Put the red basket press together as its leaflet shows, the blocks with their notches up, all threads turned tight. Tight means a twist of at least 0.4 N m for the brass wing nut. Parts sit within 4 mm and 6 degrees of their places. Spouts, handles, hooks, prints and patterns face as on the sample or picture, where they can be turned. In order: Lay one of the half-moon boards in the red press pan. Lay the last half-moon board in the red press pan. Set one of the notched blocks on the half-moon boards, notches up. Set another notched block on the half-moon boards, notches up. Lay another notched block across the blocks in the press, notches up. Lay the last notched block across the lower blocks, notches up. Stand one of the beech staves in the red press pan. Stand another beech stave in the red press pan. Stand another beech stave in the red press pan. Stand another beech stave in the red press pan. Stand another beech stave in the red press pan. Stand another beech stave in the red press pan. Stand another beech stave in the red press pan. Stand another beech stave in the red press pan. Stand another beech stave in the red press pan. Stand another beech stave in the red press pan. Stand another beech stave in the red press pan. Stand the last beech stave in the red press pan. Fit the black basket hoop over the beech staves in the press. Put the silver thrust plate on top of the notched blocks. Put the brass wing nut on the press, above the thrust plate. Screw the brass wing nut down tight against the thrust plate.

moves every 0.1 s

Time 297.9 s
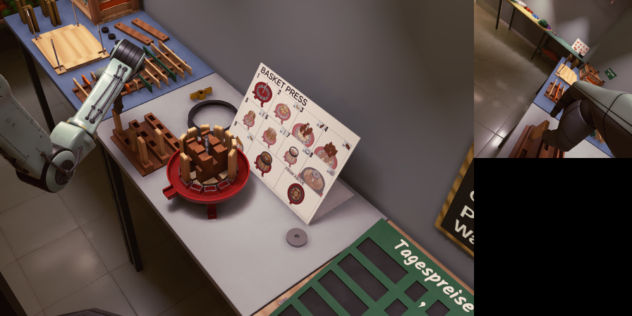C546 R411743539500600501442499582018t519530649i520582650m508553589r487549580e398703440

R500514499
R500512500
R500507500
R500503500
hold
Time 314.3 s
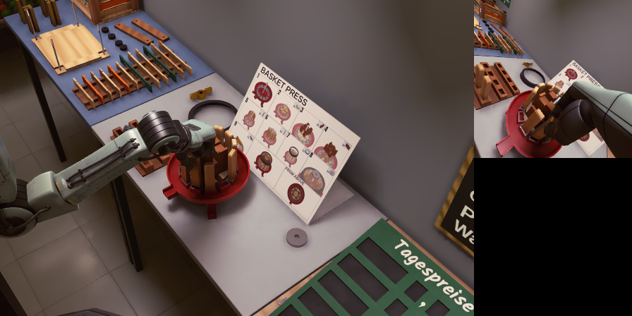C546 R473734474502600507551493586000t520541649i522567650m508554576r487552568e385707414

hold
hold
R500501499
hold
R500500500
R500498501t501512496
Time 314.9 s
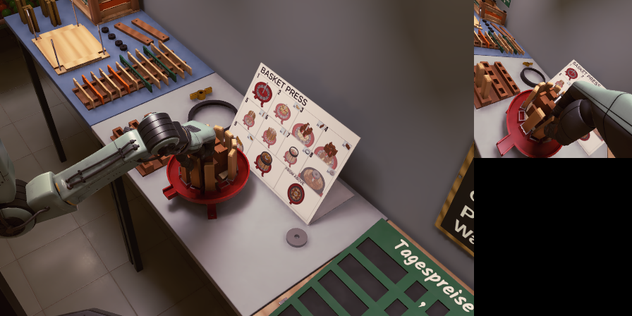C546 R473734474502600507551492586000t520541649i522567650m508554576r487552568e384707414

R500495501
R500491500
R500488500
R500488500
R500489500
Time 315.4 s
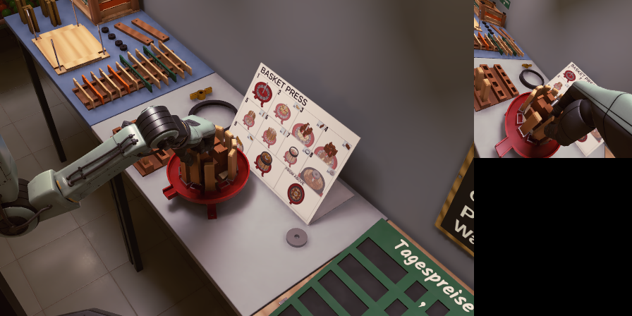C546 R473729474502600507551492586001t520541649i522567650m508554576r487552568e386707415

R500492499
R500495497
R498497495
R497499494
R497500494
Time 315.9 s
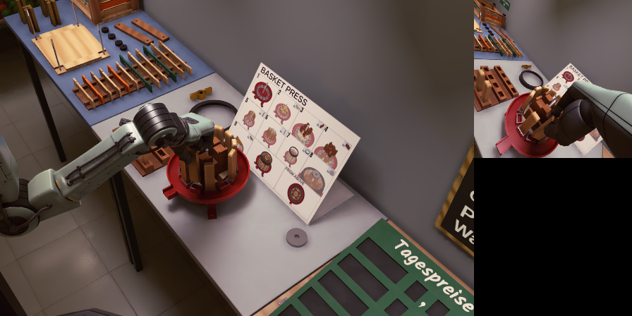C546 R473727472502600507551492586001t520541649i522567650m508554576r487552568e386707415

R498500495
hold
R499500499
hold
R500499500
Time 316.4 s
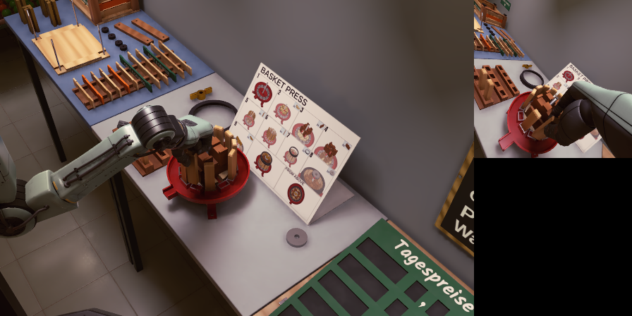C546 R472727470502600507551493586001t520541649i522567650m508554576r487552568e385707414

hold
hold
hold
R501501503500499500500
R503501505499498500500
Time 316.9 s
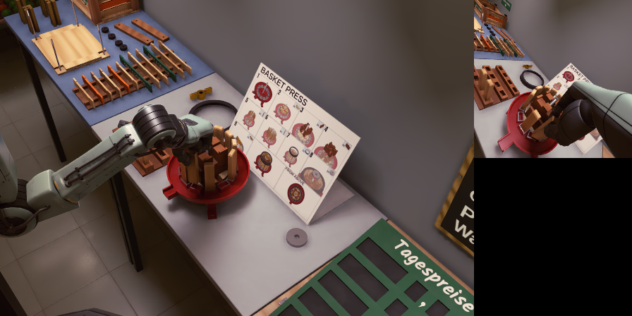C546 R472727471502600507550493586001t520541649i522567650m508554576r487552568e385707414

R504502507499498500500
R504504508499498501500
R503505506
R502505503499499500500
R500508501
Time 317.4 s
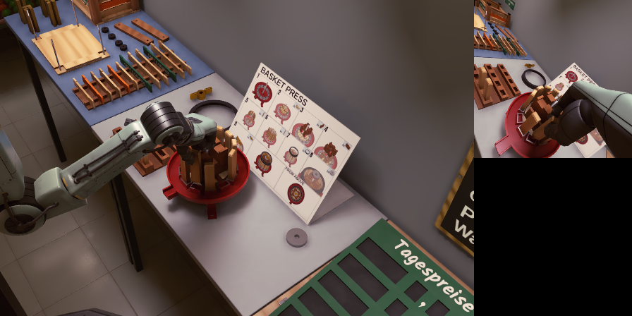C546 R474729474501600505547495588001t520541649i522567650m508554576r487552568e389707416

R500510500
R500512500
R500513500
R500511500
R500508500
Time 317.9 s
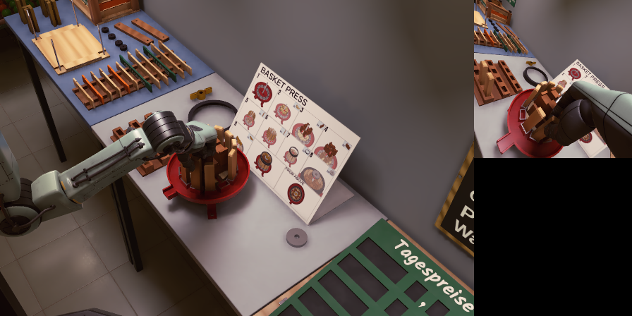C546 R474736474501600505547495588001t520541648i522567650m508554576r487552568e387707415

hold
hold
R500500500
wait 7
R500501500
hold
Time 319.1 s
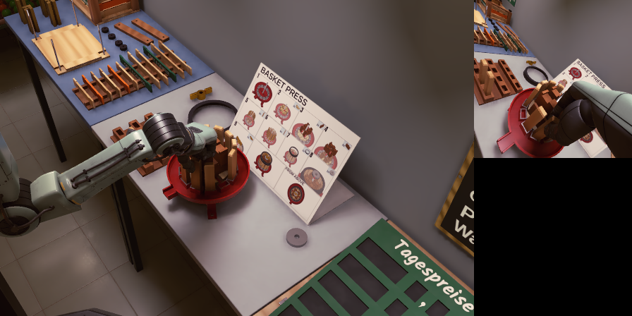C546 R474737474501600505547495588001t520541648i522567650m508554576r487552568e386707415

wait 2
Rt500506498i501494498
Rt500501500i500499500
R500500500500501500500t500499500i500501500
R500499500
R500495500t500499500i500501500
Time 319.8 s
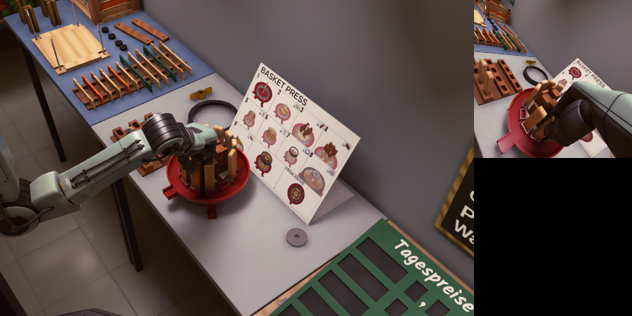C546 R474737474501600505548495588003t520539649i522569651m508554576r487552568e386707415

R500489500500499500500i500501500
R500481500t500495500i499505500m500500501r500500501
R498476501500500500500i499507500m500500502r500498505
R492481507500503499500m500498508r500499506
R484491513499506498500t500500499m500498510r500499506
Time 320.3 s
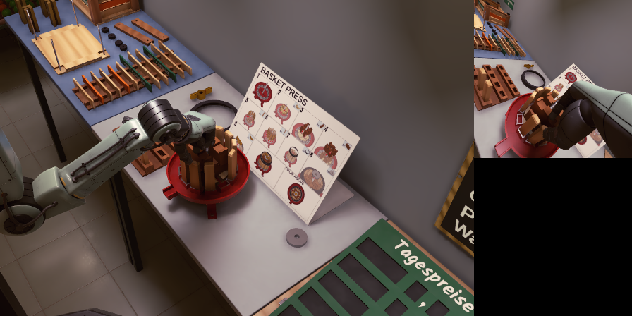C546 R473727475502600505549494587011t519534649i521575651m508554579r487550572e388707415

R477498519498508498500t500502500m500500506r500499506
R474500523498509498500i500500499m499501504r500498505
R473500523498510497500m499500503r500499504
R473500522499510497500m500500503
R474500522499509498500m500500502
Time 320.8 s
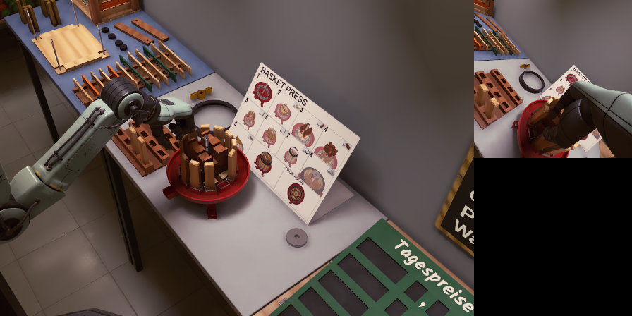C546 R459727487508600500563495577009t519536649i521576650m508553588r487548579e380707410

R475501522498509498500m500500502
R475503522498509497500
R475508522498509498500
R475512522498509498500
R475515523498510498500
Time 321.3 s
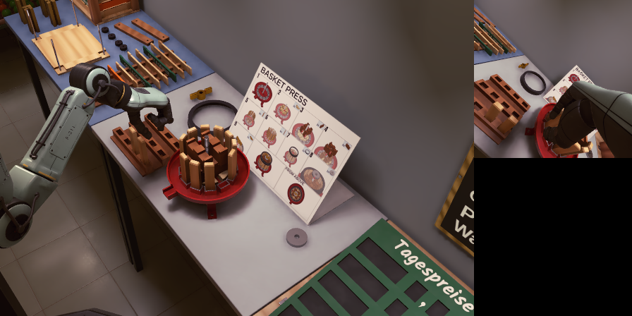C546 R445730499512599494576494565009t519536649i521576650m508553590r487549580e382707408

R473524524498510498500
R473530523498510499500
R481523517498507499500
R491513508499503500500
R497506502500501501500
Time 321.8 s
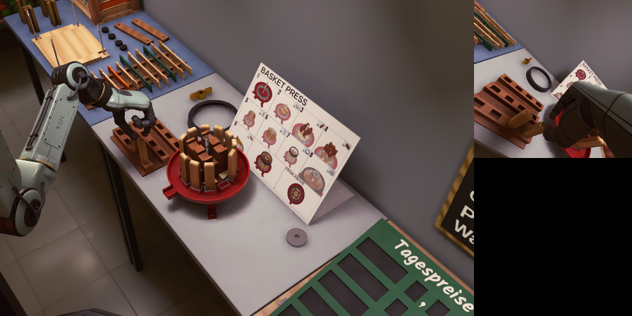C546 R434741509514598488585494553009t519536649i521576650m508553590r487549580e385707413

hold
R500500500
hold
hold
hold
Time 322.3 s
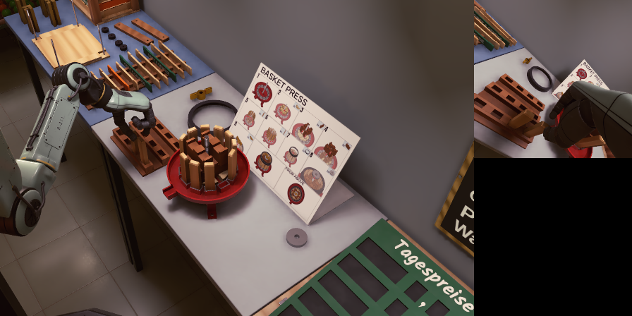C546 R434742509513598489585495553009t519536649i521576650m508553590r487549580e385707414

hold
hold
R501500499500501500500
hold
R501501499500501500500
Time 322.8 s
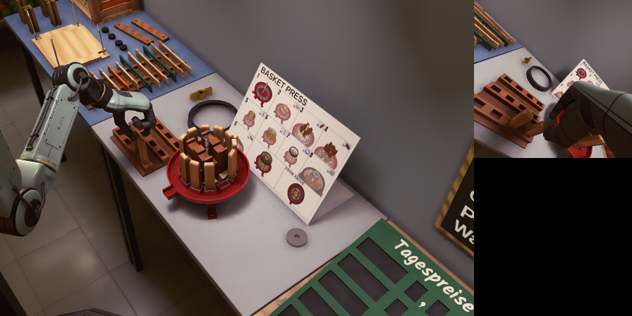C546 R434742508513598489585495552009t519536649i521576650m508553590r487549580e385707414

R501503499
R500509499
R500513500
R500512500
R500508500
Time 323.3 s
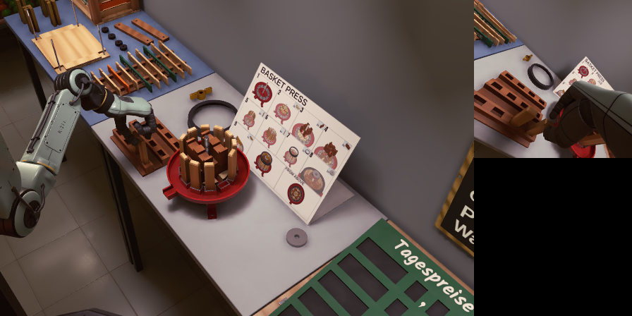C546 R434747508513598488585495552009t519536649i521576650m508553590r487549580e385707413

hold
hold
hold
Rt500504500i500498500
Rt500505500i500496500
Rt500505500
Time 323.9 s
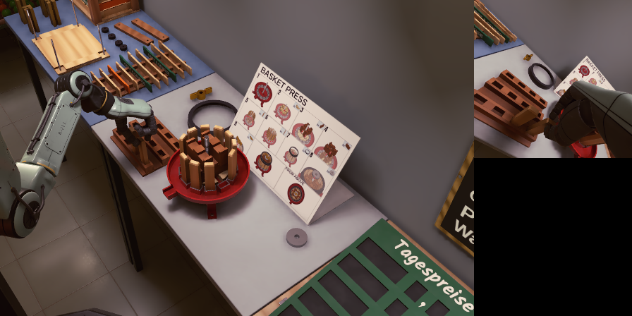C546 R434748508513598489585495552004t520540649i521573650m508553590r487549580e385707412

Rt500505500i500496500
Rt500505500i501496500
Rt500505500i501496500
Rt500503499i500497499m500500499
Rt501508497i501492497m500500496r500500497
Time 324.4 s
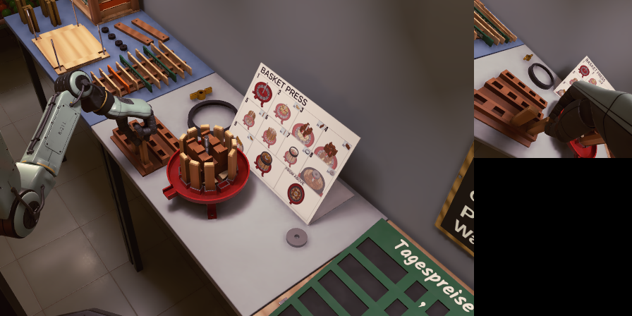C546 R434747508513598489585495552000t520543649i521571650m508553589r487549580e385707412

Rt501512495i502488495r500500496
Ri502489496m500500496
R500498500t501512496i502488496m500500496r500500497
R500494500m500500496r500500497
R500484500m500500496r500500497
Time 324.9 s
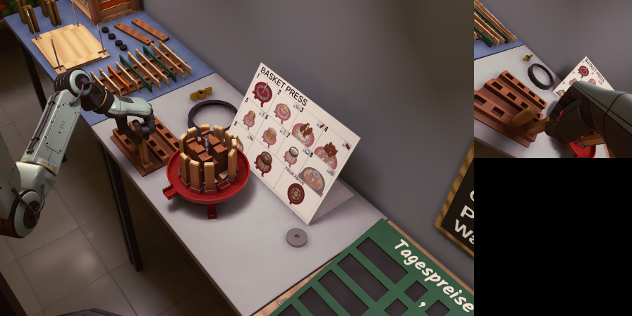C546 R434746508513598489585495552000t520544648i522570649m508553582r487549574e385707413

R501470500m500500496r500501497
R504462497500503500500m500500496r500501497
R510461492500506500500
R518469485499511500500m500501497r500501497
R528481479499516500500
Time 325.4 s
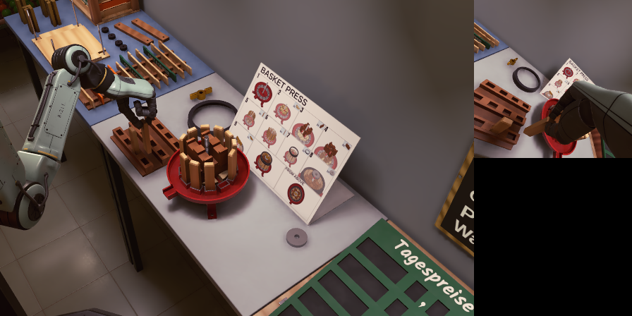C546 R440727503512599487591494541000t520544648i522570650m508554577r487550569e386707418

R534492474499519500500
R536497472499520500500m500500499r500501499
R534500473499520500500
R530501475499518499500
R523501482499513499500
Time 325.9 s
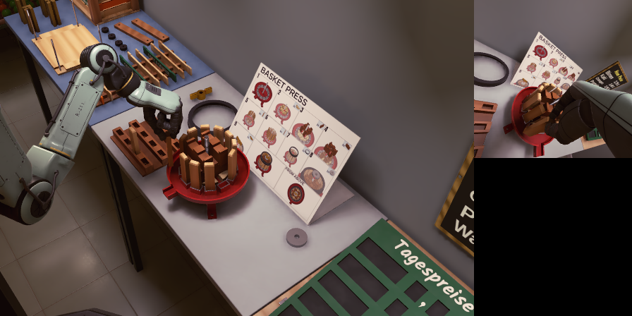C546 R457726489506599484600495507000t520544648i522570650m508554576r487551568e389707422

R513501490499507499500
R506501496500503499500
R502500498
R500500499
hold
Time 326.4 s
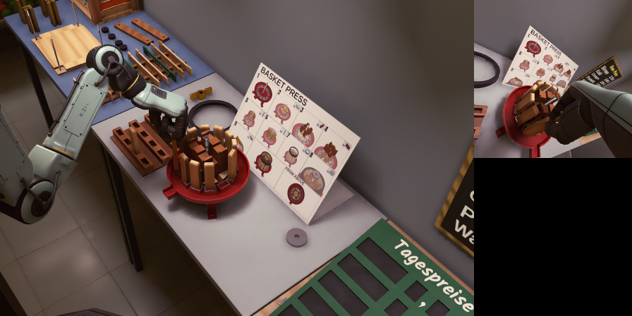C546 R460726487506598484600495503000t520544648i522570650m508554576r487551568e390706422

hold
R500500500499501500500
hold
R500500500500500500500
hold
R501500500
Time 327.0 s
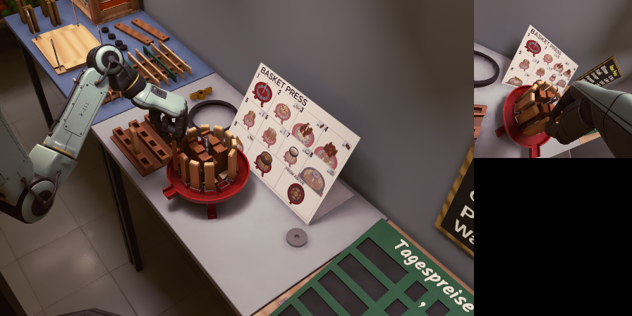C546 R460727487506598483600495502000t520544648i522570650m508554576r487551568e390706423

R504500500500500499500
R506501500500501499500
R506503499500502499500
R506504499
R504504499500500499500
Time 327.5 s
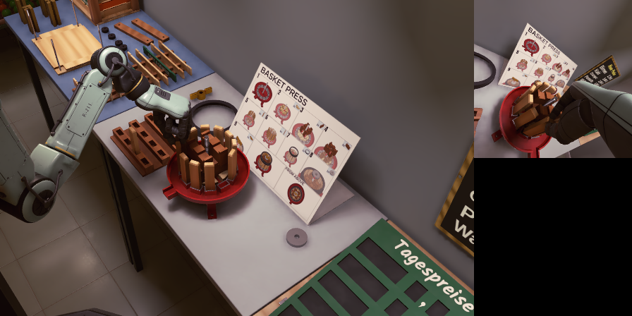C546 R463728487507598483600493501000t520544648i522570650m508554576r487551568e390706423

R502505500501500499500t502512497
R500507500
R500509500
R500510500
R500510500
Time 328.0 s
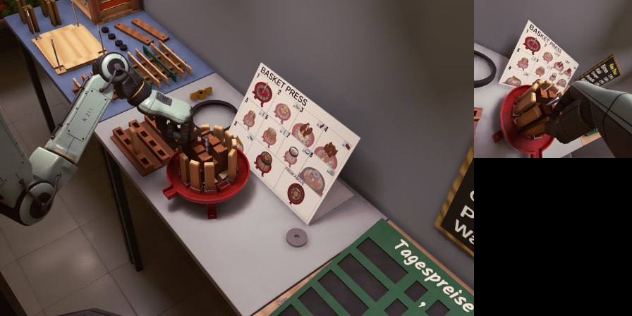C546 R463732487507598484600492501000t520544649i522570650m508554576r487551568e389707421

R500508500
R500505500
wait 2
Rt502509497i501491497
Rt500503499i500497499
R500500500500499500500t500499500i500501500
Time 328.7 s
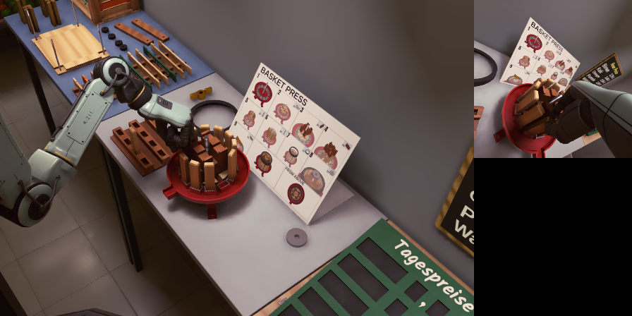C546 R463734487508598484600492501000t520544649i521571650m508554576r487551568e389707421

hold
R500495500t500499500
R499489500500501500500i500501500
R497482502499500500500t500497500i499503500
R493478507498497500500t500496500i499504500
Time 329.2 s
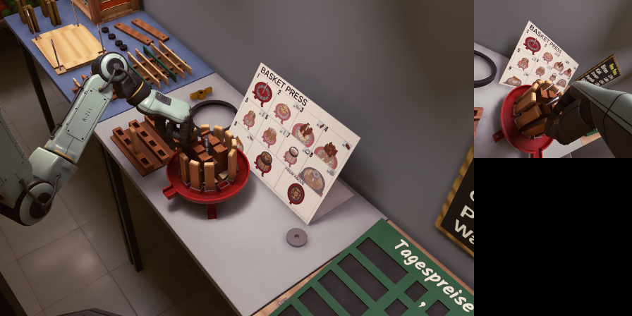C546 R463730487508598483600492501003t520542649i521573650m508554576r487551568e390707422

R483484516498492500500t500495500m500500502r500499504
R471494525496488500500m500498508r500499506
R461500533495484500500m500499506r500499506
R456502537495482499500m500499509r500499506
R455511539494481499500r500499505
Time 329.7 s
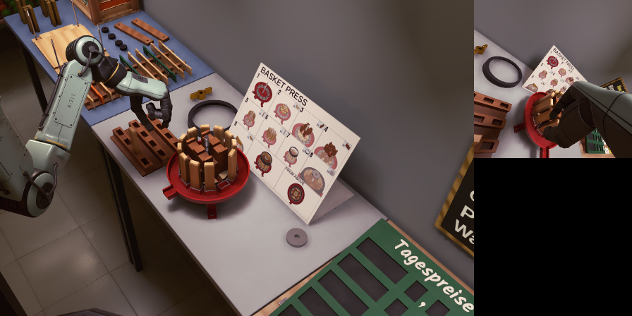C546 R446726502514597478596492526008t519537649i521577650m508552583r487550575e389706426

R455521539494481499500m500500506r500499504
R460530534496483499500
R466534528497486499500
R478527518498491500500r500500501
R489515510500495500500
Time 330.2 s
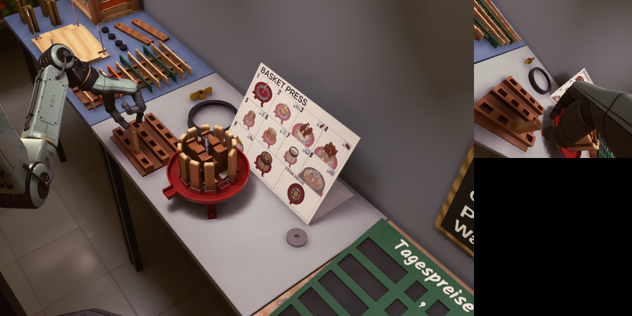C546 R427740518524594474585493552008t519537649i521577650m508552589r487549579e386706429

R496507504
hold
hold
hold
hold
hold
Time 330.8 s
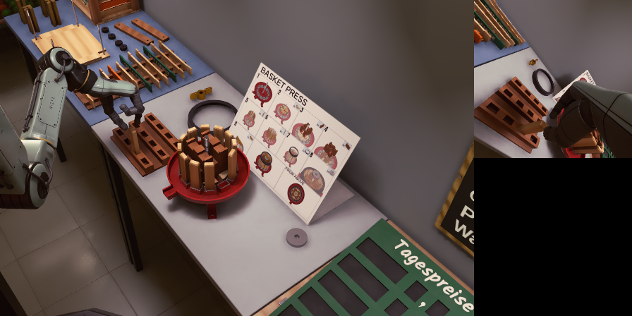C546 R426742519524594476584492554008t519537649i521577650m508552589r487549580e386706429

R501500500500500501500
R502500499
R502501499
R501504499500501501500
R500510499
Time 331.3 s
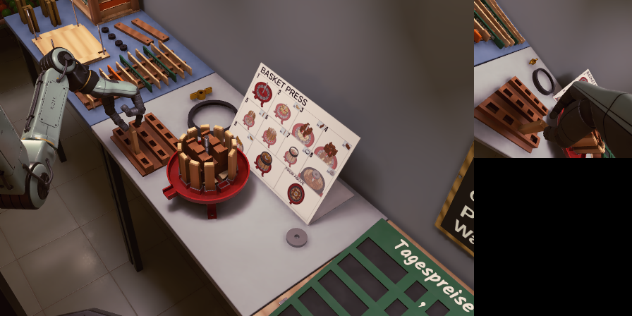C546 R427743519522594475585494553008t519537649i521577650m508552589r487549580e386706429

R500514500
R500512500
R500507500
R500503500
hold
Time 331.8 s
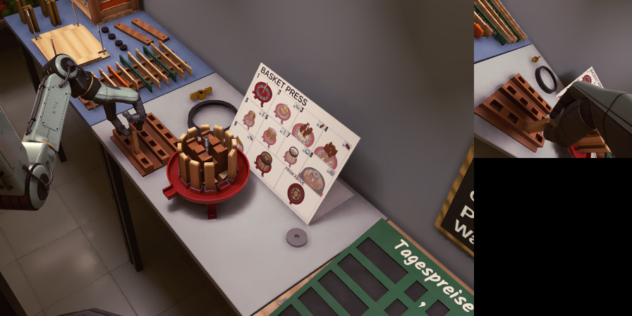C546 R427748519522594475585494553008t519537649i521577650m508552589r487549580e386706428

hold
hold
Rt500504500i500497500
Rt500505500i500496500
Rt500505500i501496500
Rt500505500i501496500
